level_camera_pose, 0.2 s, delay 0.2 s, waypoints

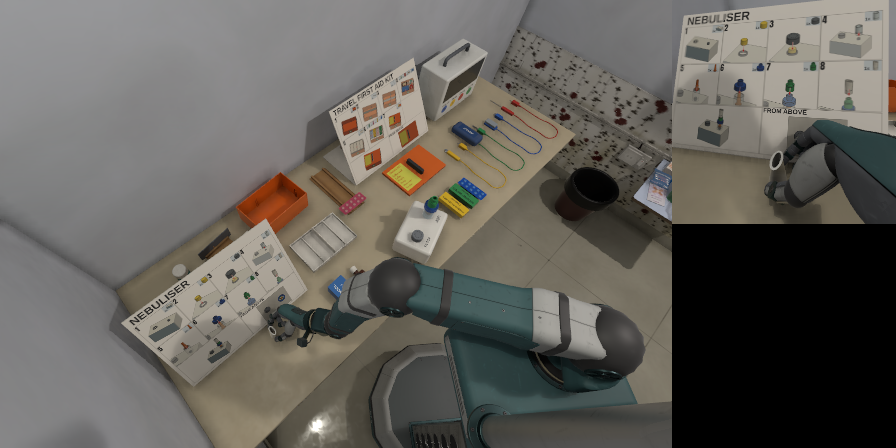R -175 1076 249, -56 74 -37, -55 0 83, 15, tips 15 26 125, 16 69 126, 7 43 74. Base. Camera 1904, 1 87 50, 100 -1 0
R456769312444574463445500583015t500500500i500500500m500500500 B500500500

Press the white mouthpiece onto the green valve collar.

R456769312444574463445500583000t501512497i501488497m500500499 B500500501
